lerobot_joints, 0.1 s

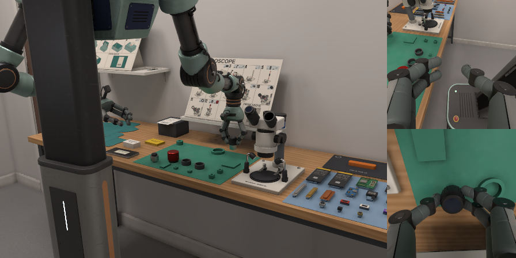R joints 24 -3 56 -2 -80 -81, 536 -209 76, 0 1 -100, 13 99 1, 26, tips 0 -22 145, 12 22 146, -12 21 147. L joints -36 17 115 77 -79 -8, 218 93 205, 0 -88 -47, -100 0 0, 30, tips 0 24 145, 12 -23 146, -12 -23 146. Torso joints 908. Base. Camera -789 -773 532, 84 48 -27, 49 -87 -3
{"right_j1.pos": 24.1, "right_j2.pos": -3.0, "right_j3.pos": 56.0, "right_j4.pos": -2.4, "right_j5.pos": -79.8, "right_j6.pos": -80.9, "right_grip.pos": 21, "right_thumb_x.pos": 0.0, "right_thumb_y.pos": -22.1, "right_thumb_z.pos": 145.4, "right_index_x.pos": 11.5, "right_index_y.pos": 21.7, "right_index_z.pos": 146.3, "right_middle_x.pos": -11.5, "right_middle_y.pos": 20.8, "right_middle_z.pos": 146.8, "left_j1.pos": -35.6, "left_j2.pos": 16.6, "left_j3.pos": 114.7, "left_j4.pos": 77.3, "left_j5.pos": -78.6, "left_j6.pos": -7.6, "left_grip.pos": 23, "left_thumb_x.pos": 0.0, "left_thumb_y.pos": 24.0, "left_thumb_z.pos": 145.2, "left_index_x.pos": 11.5, "left_index_y.pos": -22.9, "left_index_z.pos": 146.5, "left_middle_x.pos": -11.5, "left_middle_y.pos": -22.7, "left_middle_z.pos": 146.4, "t1.pos": 907.6, "forward.pos": 0.0, "left.pos": 0.0, "turn_left.pos": 0.0}

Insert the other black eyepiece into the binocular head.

{"right_j1.pos": 18.8, "right_j2.pos": -2.1, "right_j3.pos": 71.3, "right_j4.pos": -1.9, "right_j5.pos": -88.5, "right_j6.pos": -81.8, "right_grip.pos": 9, "right_thumb_x.pos": 0.0, "right_thumb_y.pos": -7.1, "right_thumb_z.pos": 139.9, "right_index_x.pos": 11.5, "right_index_y.pos": 10.7, "right_index_z.pos": 142.9, "right_middle_x.pos": -11.5, "right_middle_y.pos": 8.3, "right_middle_z.pos": 142.4, "left_j1.pos": -35.6, "left_j2.pos": 16.6, "left_j3.pos": 114.7, "left_j4.pos": 77.3, "left_j5.pos": -78.5, "left_j6.pos": -7.5, "left_grip.pos": 24, "left_thumb_x.pos": 0.0, "left_thumb_y.pos": 23.7, "left_thumb_z.pos": 145.1, "left_index_x.pos": 11.5, "left_index_y.pos": -22.6, "left_index_z.pos": 146.5, "left_middle_x.pos": -11.5, "left_middle_y.pos": -23.3, "left_middle_z.pos": 147.2, "t1.pos": 907.6, "forward.pos": 0.2, "left.pos": 0.1, "turn_left.pos": 0.0}
